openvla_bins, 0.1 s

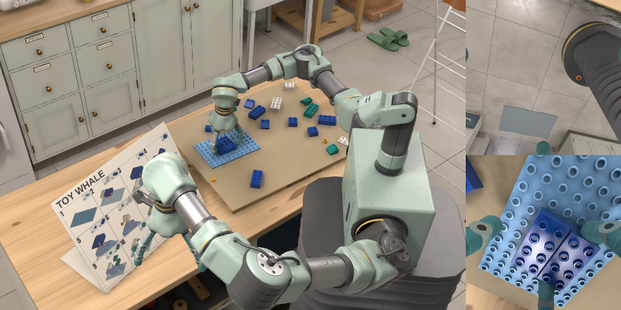R -38 -46 1981, -6 66 75, 52 67 -54, 80, tips 0 -51 147, 38 26 146, -38 26 146. L -134 211 1314, -1 73 68, 10 -68 73, 142, tips 0 82 147, 71 -41 147, -71 -41 147. Base. Camera 2253, 1 -73 -68

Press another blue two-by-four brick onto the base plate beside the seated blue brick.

128 128 128 128 128 128 145 128 128 128 129 128 128 126 128 128 128 128 128 128 128 128 255 128 128 128 128 128 128 128 128 128 128 128 128
